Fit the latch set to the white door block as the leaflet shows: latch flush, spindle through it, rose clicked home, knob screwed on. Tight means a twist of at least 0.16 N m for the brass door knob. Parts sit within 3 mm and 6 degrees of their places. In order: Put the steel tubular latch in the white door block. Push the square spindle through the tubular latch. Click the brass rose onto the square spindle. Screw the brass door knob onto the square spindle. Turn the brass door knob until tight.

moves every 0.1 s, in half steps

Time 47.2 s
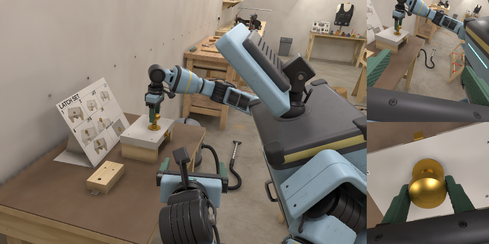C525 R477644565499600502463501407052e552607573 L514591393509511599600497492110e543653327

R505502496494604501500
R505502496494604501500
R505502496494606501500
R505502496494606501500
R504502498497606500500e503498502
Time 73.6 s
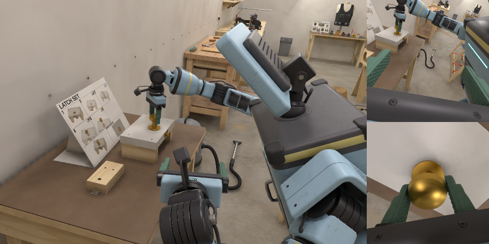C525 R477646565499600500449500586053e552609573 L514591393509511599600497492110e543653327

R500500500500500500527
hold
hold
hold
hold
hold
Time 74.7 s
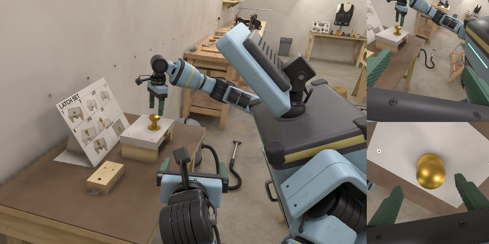C525 R478633564498600501449498586080e552605573 L514591393509511599600497492110e543653327

R546448477511474516500
R551462474514472518500
R552468472517472518500
R552472472517470518500
R549474472516470515500
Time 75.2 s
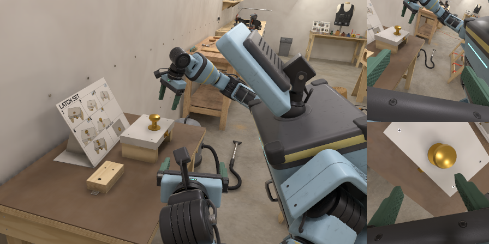C525 R492620557479597511430477567080e565603580 L514591393509511599600497492110e543653327

R543480477515476514500
R535484481511482511500
R520492490506490505500
hold
hold
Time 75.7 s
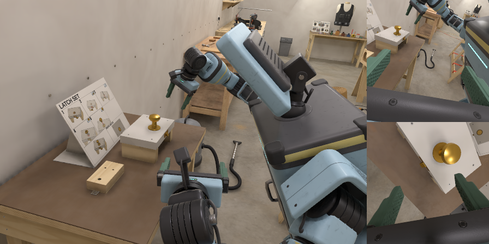C525 R499617553469594516423466554080e572602582 L514591393509511599600497492110e543653327

hold
hold
hold
hold
hold
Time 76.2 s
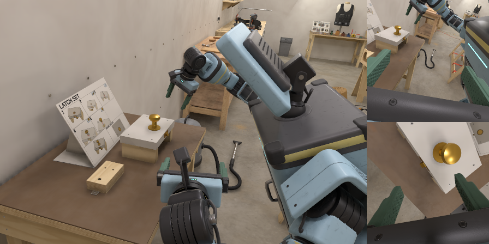C525 R499617553470594516423466555080e572602582 L514591393509511599600497492110e543653327

hold
hold
hold
hold
hold
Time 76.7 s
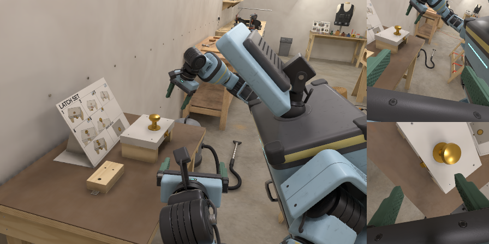C525 R499617553470594516423466555080e572602582 L514591393509511599600497492110e543653327

done
